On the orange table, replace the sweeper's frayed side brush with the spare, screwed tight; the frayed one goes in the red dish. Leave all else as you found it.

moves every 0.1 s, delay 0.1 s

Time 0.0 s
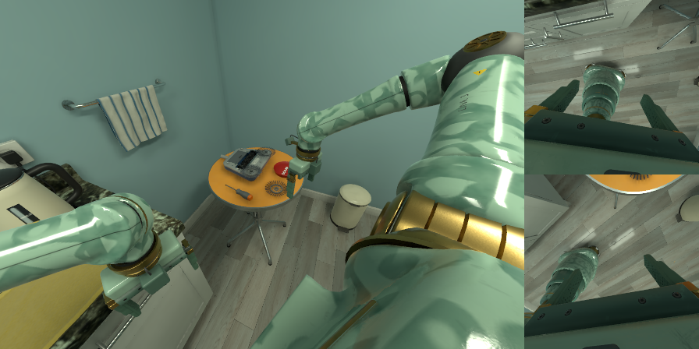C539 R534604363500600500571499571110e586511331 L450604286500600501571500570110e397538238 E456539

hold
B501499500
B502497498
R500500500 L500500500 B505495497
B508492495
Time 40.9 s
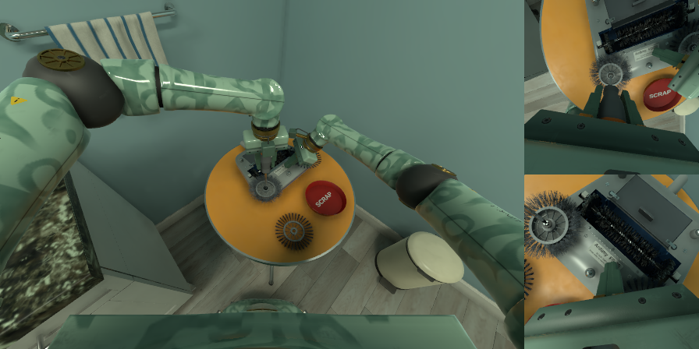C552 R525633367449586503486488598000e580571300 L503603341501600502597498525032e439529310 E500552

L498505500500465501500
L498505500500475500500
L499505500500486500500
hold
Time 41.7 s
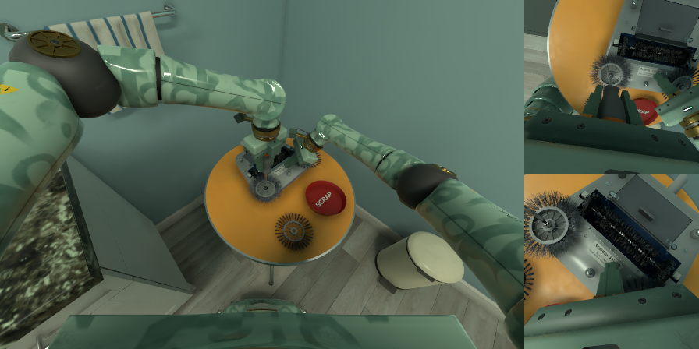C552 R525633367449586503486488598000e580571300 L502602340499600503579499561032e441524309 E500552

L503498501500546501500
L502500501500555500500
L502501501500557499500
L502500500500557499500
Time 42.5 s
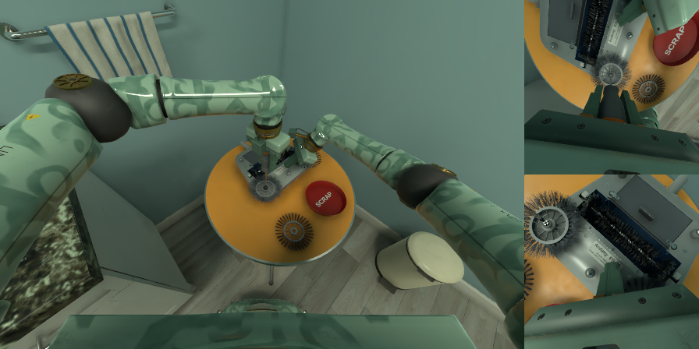C552 R525633367449586503486488598000e580571300 L504601341502600502576500435032e437536310 E500552

L501500498500558500500
L501500498500557500500
L501501498500557500500
L500501499500557500500
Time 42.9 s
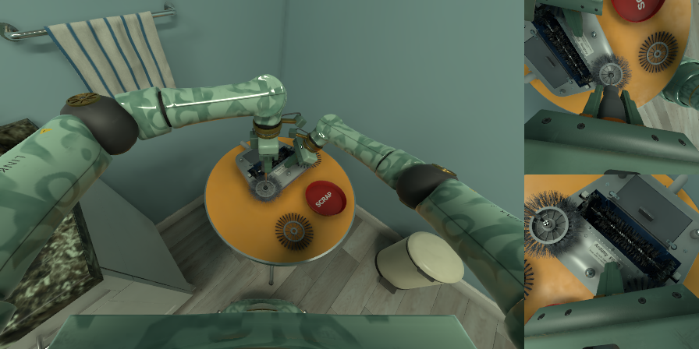C552 R525633367449586503486488598000e580571300 L504601340503600500493500400032e437543310 E500552

L499501498500558500500
L499500498500558500500
L499500499500557500500
L498500500500557500500
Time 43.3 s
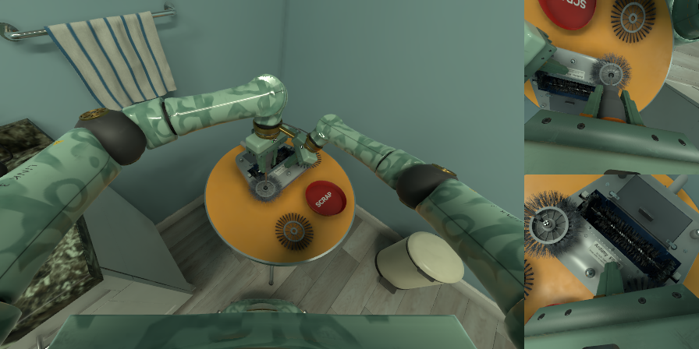C552 R525633367449586503486488598000e580571300 L504601339502600498422500437032e437548309 E500552

L497500500500557500500
L497500500500557500500
L498501501500557500500
L498500501499558500500
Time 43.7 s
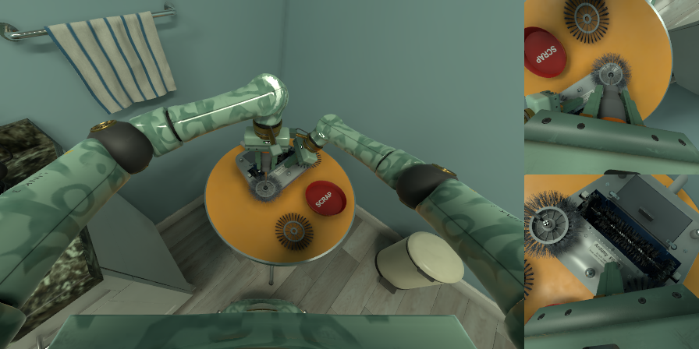C552 R525633367449586503486488598000e580571300 L503601339500600498401500514032e438553308 E500552

L499500501499558500500
L499500502500557499500
L498501503500555499500
L498501502500543500500
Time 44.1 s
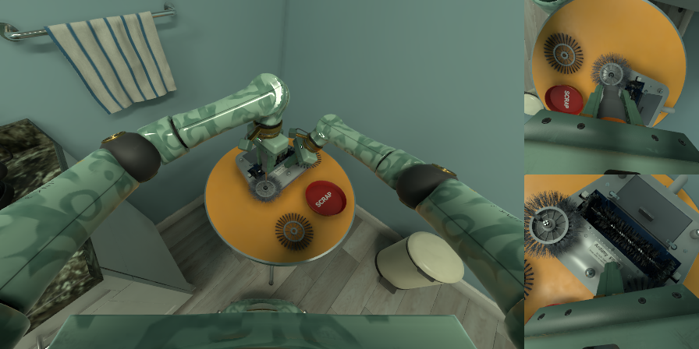C552 R525633367449586503486488598000e580571300 L502601339498600498443500582032e440558307 E500552

L500500502500529500500
L501500501500515500500
hold
hold
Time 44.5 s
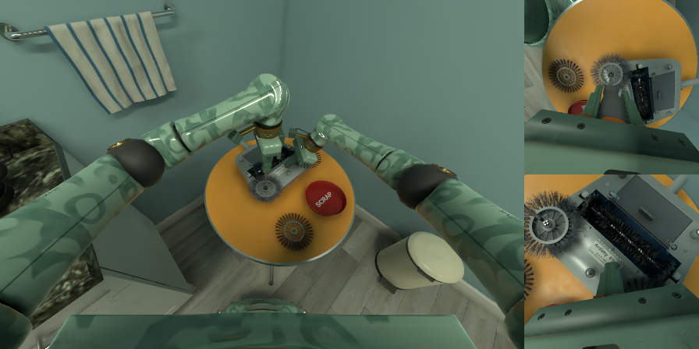C552 R525633367449586503486488598000e580571300 L502601340497600499477500597032e441561306 E500552

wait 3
L500501501
L500502500
L500505500
L500506500500498500500
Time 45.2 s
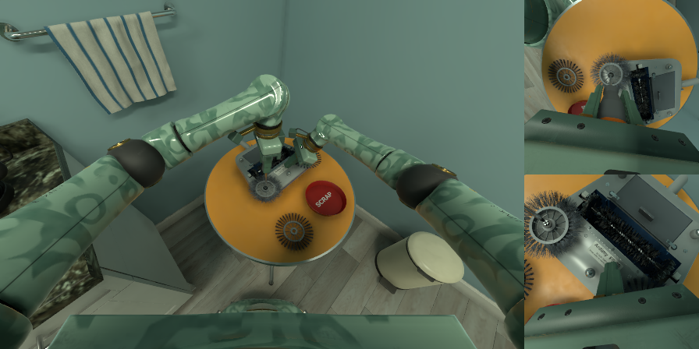C552 R525633367449586503486488598000e580571300 L502601340497600499476500597032e441561306 E500552

L500505500500486500500
L500503500500474500500
L500503500500467500500
L500503500500465500500
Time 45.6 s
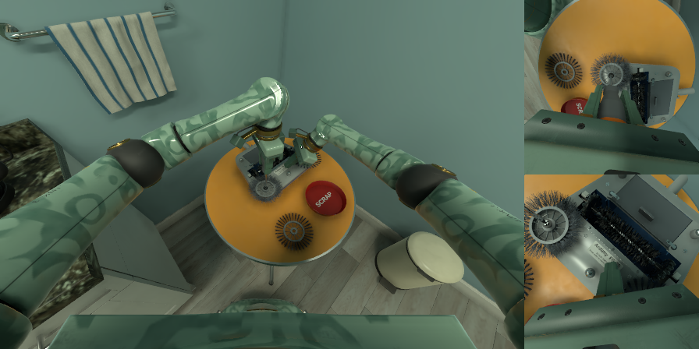C552 R525634367449586503486488598000e580571300 L502603339498600499459500591032e441561306 E500552

L501503500500465500500
L501503500500468500500
L501503500500479500500
L500503500500491500500
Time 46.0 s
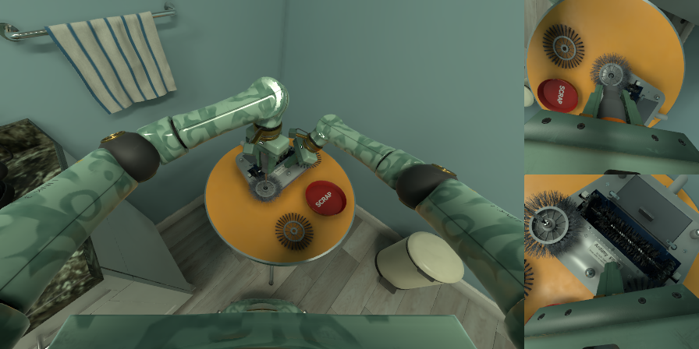C552 R525633367449586503486488598000e580571300 L503603339498600498426500567032e440558307 E500552

hold
L500503501499499500500
hold
hold
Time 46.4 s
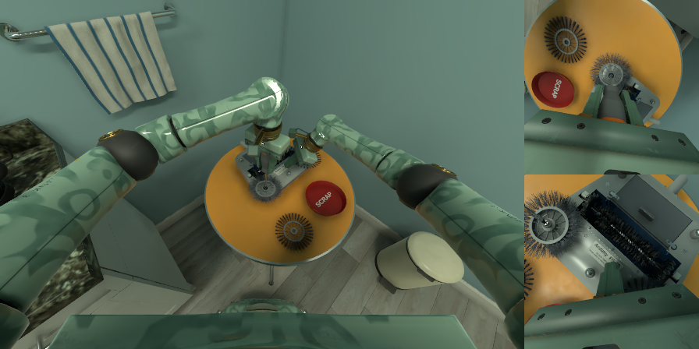C552 R525633367449586503486488598000e580571300 L503603339499600498418500557032e439557307 E500552

L500503500500496500500
L500504500500478500500
L501504500500457500500
L501504501499446500500
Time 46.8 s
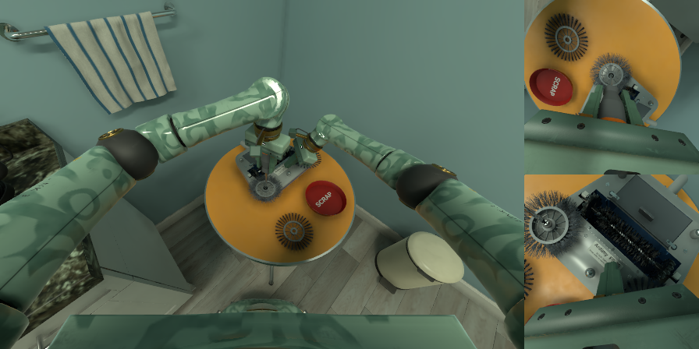C552 R525633367449586503486488598000e580571300 L503603339499600498412500547032e439557308 E500552

L501504501499444500500
L502505501500444500500
L502505501500444501500
L502505502500444500500
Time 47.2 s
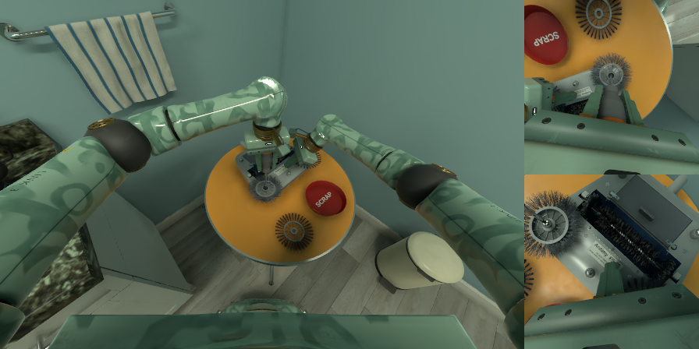C552 R525633367449586503486488598000e580571300 L504603339501600498404501473032e438552309 E500552

R500508499 L501505502500444500500
L501505502500444500500
L500505503500444500500
L500505503500444500500
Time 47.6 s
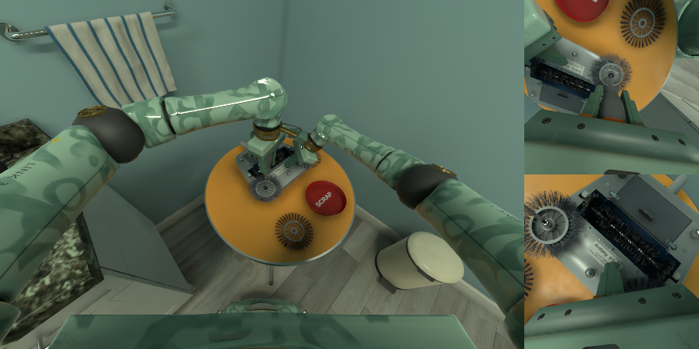C552 R525633367449586503486488598000e580571300 L504603339502600499451501413032e437547310 E500552

L500505503500444500500
L500505503500444500500
L499505503500444500500
L499505502500445500500
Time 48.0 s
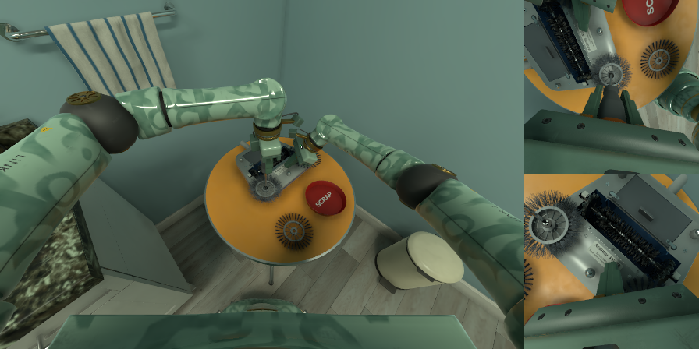C552 R525633367449586503486488598000e580571300 L504603340503600501527500404032e437541310 E500552

L498505502500445500500
L498505502500444500500
L498504502500444500500
L498504501500444500500
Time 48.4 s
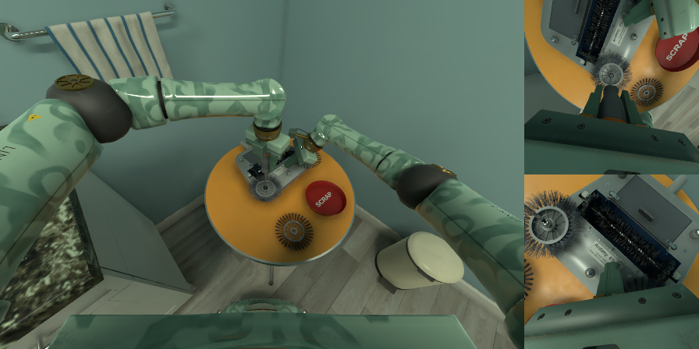C552 R525633367449586503486488598000e580571300 L504602341501600503587500450032e438536310 E500552

L498505501500444500500
L498505500500444500500
L498505500500446500500
L499505500500458500500
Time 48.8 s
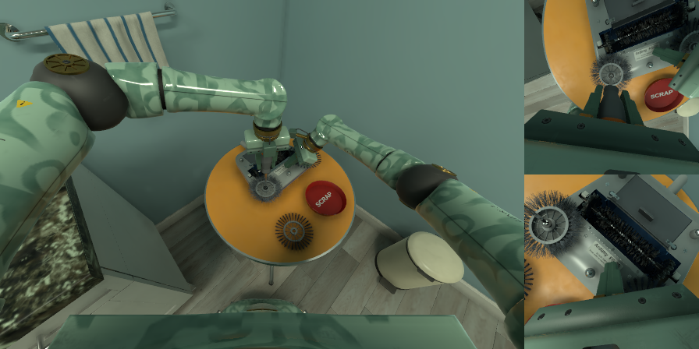C552 R525633367449586503486488598000e580571300 L503603341499600503597500526032e440530310 E500552

L499505501500472500500
L500505501500486500500
L500505501500494500500
hold
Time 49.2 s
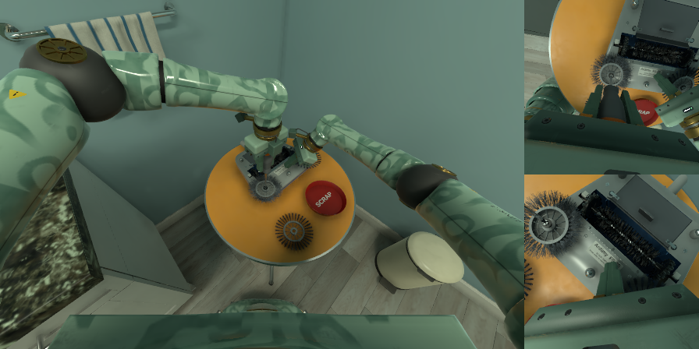C552 R525633367449586503486488598000e580571300 L502602341498600502577500564032e441526309 E500552

hold
L500497501500505500500
L500495501500512499500
L500494501500530499500
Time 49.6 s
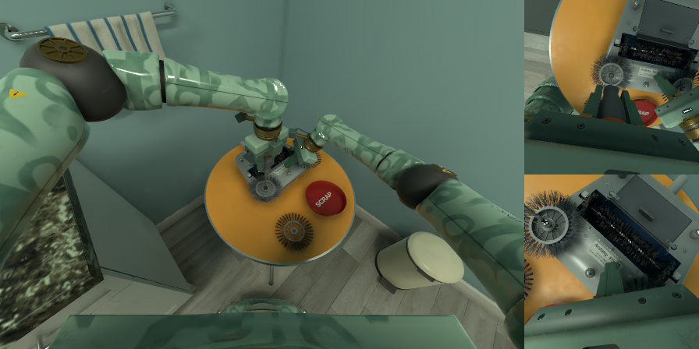C552 R525633367449586503486488598000e580571300 L502602341498600502576500565032e441526309 E500552

R500507499 L501498501500547500500
L502500502500555500500
L503501501499557500500
L502500500500557500500
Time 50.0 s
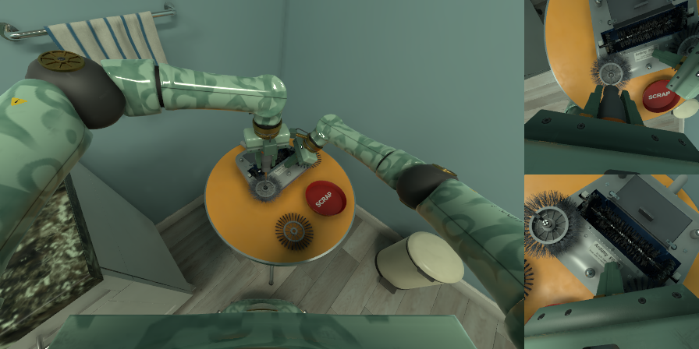C552 R525633367449586503486488598000e580571300 L503601341500600503599500511032e439530310 E500552

L502500499500557500500
L502500499500557500500
L502501499499557500500
L501501499500557500500
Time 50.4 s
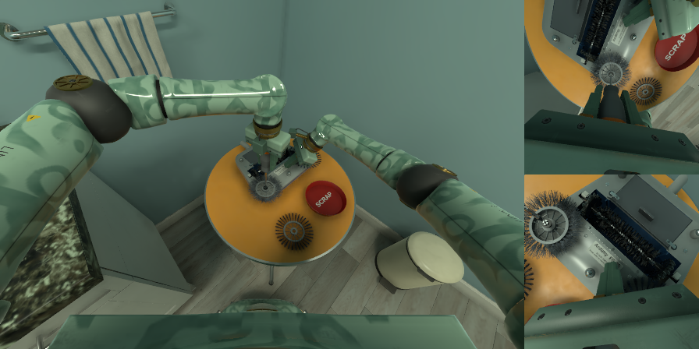C552 R525633367449586503486488598000e580571300 L504601340502600502576500435032e437537310 E500552

L501500498500558500500
L500500498500558500500
L500500499500557500500
L500501499500557500500
